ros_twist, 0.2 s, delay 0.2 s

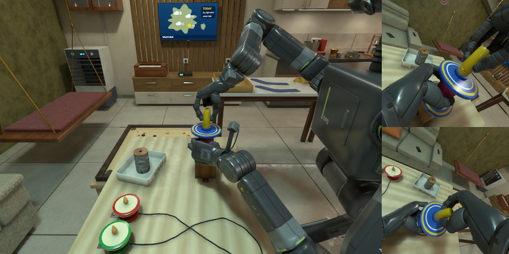R 460 -39 246, 0 0 -100, 97 -26 0, 19, tips 14 30 124, 24 64 125, 6 64 124, -10 43 56, -22 42 51. L 461 -36 141, -2 -93 -37, -100 2 0, 48, tips 15 -14 125, 24 -77 125, 6 -77 125, -11 -43 56, -22 -42 51. Base. Camera 422 575 537, 13 -87 -47, -99 -15 0

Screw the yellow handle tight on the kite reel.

right_twist: {linear: {x: 0.000, y: 0.003, z: 0.000}, angular: {x: 0.00, y: 0.00, z: 0.00}}
right_gripper: {position: 0.004}
right_thumb: {thumb_x: 0.000, thumb_y: 0.000, thumb_z: 0.000}
right_index: {index_x: 0.000, index_y: 0.000, index_z: 0.000}
right_middle: {middle_x: 0.000, middle_y: 0.000, middle_z: 0.000}
right_ring: {ring_x: 0.000, ring_y: 0.000, ring_z: 0.000}
right_little: {little_x: 0.000, little_y: 0.000, little_z: 0.000}
left_twist: {linear: {x: 0.000, y: 0.003, z: 0.000}, angular: {x: 0.00, y: 0.00, z: 0.00}}
left_gripper: {position: 0.033}
left_thumb: {thumb_x: 0.000, thumb_y: 0.000, thumb_z: 0.000}
left_index: {index_x: 0.000, index_y: 0.000, index_z: 0.000}
left_middle: {middle_x: 0.000, middle_y: 0.000, middle_z: 0.000}
left_ring: {ring_x: 0.000, ring_y: 0.000, ring_z: 0.000}
left_little: {little_x: 0.000, little_y: 0.000, little_z: 0.000}
cmd_vel: {linear: {x: 0.000, y: 0.000}, angular: {z: 0.00}}
